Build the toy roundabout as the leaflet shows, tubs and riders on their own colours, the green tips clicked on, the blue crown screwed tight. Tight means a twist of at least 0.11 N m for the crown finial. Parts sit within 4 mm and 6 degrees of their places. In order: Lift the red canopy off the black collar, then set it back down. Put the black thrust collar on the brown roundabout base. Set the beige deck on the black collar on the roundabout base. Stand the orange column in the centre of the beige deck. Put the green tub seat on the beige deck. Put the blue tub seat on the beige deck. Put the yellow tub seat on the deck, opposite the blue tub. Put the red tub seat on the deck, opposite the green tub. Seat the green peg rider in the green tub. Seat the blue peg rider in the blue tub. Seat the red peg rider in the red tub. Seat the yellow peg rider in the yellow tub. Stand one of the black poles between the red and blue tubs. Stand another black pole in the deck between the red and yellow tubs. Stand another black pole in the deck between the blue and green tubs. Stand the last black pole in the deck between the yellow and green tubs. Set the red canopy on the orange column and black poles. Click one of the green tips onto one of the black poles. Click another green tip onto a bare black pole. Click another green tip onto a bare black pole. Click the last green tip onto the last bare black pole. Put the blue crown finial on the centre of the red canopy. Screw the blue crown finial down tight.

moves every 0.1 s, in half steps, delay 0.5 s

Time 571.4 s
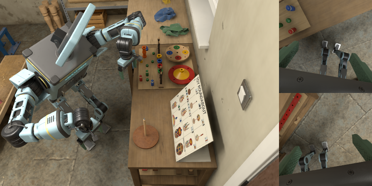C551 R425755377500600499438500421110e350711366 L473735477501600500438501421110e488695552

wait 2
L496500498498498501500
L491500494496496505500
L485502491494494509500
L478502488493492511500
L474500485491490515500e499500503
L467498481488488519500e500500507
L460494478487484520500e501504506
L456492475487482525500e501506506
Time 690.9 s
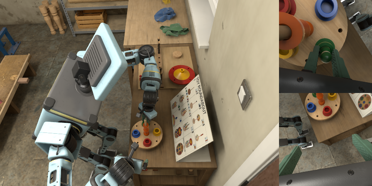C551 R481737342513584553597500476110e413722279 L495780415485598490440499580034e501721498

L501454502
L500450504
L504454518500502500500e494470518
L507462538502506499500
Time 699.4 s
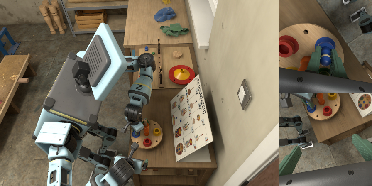C551 R481737342513584553597500476110e413722278 L480780399500600499440500580020e501715473

L500490500
L500474500
L502458499
L500452500
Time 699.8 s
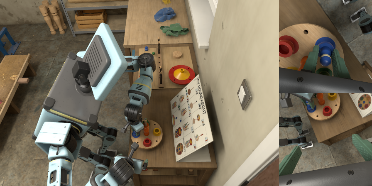C551 R481737342513584553597500476110e413722279 L480780399500600499440500580028e501715473

L501448506
L502444518500502500500
L503448538498504501500
L505460568498508501500e499480574
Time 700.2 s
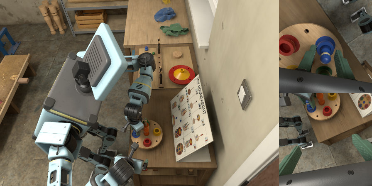C551 R481737342513584553597500476110e413722279 L480778399500600499440500580040e500714474

L507476590498512504500e498492598
L506490600498514504500e494508607
L505502603499514506500e487514607
L507508602499514506500
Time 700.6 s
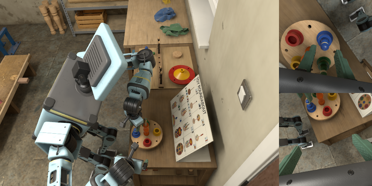C551 R481737342513584553597500476110e413722278 L480766400500600499440500580040e500708476

L507512602500514504500
L505514603500514504500
L504512601498514504500e451522603
L506512600498514504500e443522604
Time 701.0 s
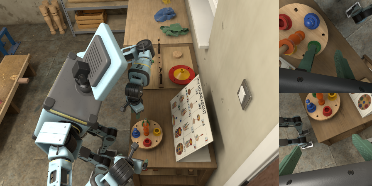C551 R481736342513584553597500476110e413722279 L482760419498600497447501585040e499707496

L506512600500514504500e437524596
L507512602500514504500e429522589
L507514602500514504500e423522584
L506512600499514506500
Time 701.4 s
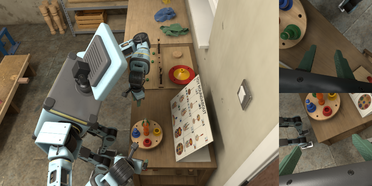C551 R481737342513584553597500476110e413722278 L483762441494600497456500590040e493712520

L506512600500514504500
L507512602500514504500
L507514602500514504500
L506518600500514504500
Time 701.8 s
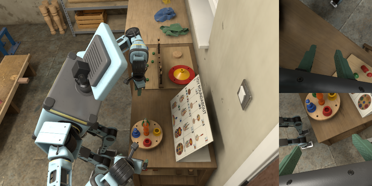C551 R481737342513584553597500476110e413722278 L485765464490599496466501594040e479717543

L506522596499514503500
L506528593499510503500
L505534572501506502500
L504536545501504502500
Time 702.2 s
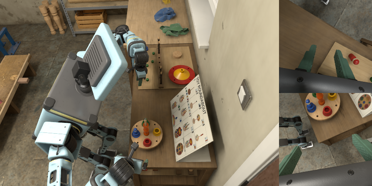C551 R481737342513584553597500476110e413722278 L487768486486599496477500597040e460722558

L503528520
L500514507
hold
hold
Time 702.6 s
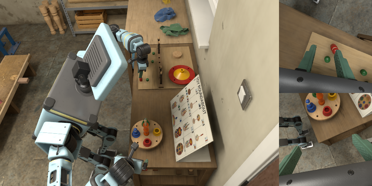C551 R481737342513584553597500476110e413722278 L488773508483599497486501599040e443725565

hold
L502518499
L502536499
L502546499
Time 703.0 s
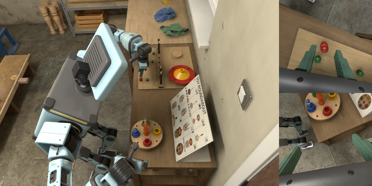C551 R481737342513584553597500476110e413722278 L489779514482598498488500599040e439726566

L501548497
L500540500
L498526501
L500512500
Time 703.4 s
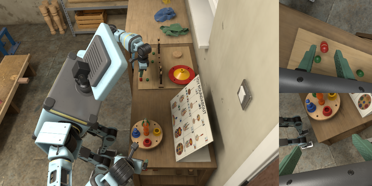C551 R481737342513584553597500476110e413722279 L489780514483598498487500599040e439726566

hold
hold
L500500500500500500460
hold
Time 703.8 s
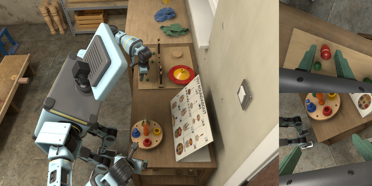C551 R481737342513584553597500476110e413722279 L489789514482598498488500599040e440727566

hold
hold
hold
hold
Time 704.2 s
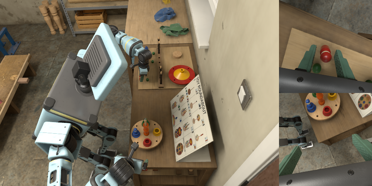C551 R481737342513584553597500476110e413722279 L489792514482598498488500599040e440727566

L501480497
L504460488
L514454458500502500500
Re502500499 L525458430500506500500e569492478
L530468413500510500500e591490464
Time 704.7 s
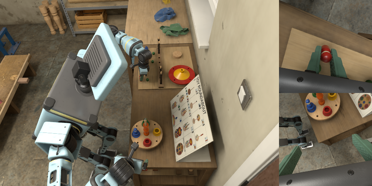C551 R481737342513584553597500476110e413722279 L489792514482598498487500599020e440727566

L534476403500510500500e601490451
L533482399500510500500e600492445
L535484398498512501500e596490435
L535488398500512500500e592494428
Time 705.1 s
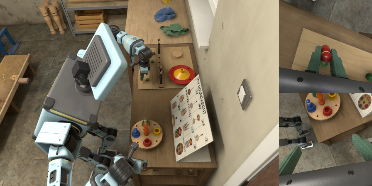C551 R481736342513584552597500476110e413722278 L490785510483598498488500599020e444727565

Re499498498 L537488397499512498500e585492421
L535488398499512498500e578492413
L535486398497512499500e568490413
L535488398498514501500e562494407
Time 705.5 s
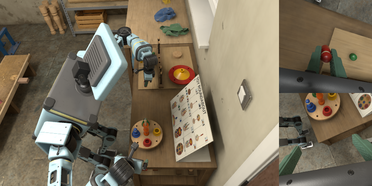C551 R481737342513584552597500475110e414722279 L498778486482598500497500600019e465725555

L537488397500514500500e557492398
L535490398499512498500e546492400
L535488398499512498500
L534488396499512498500
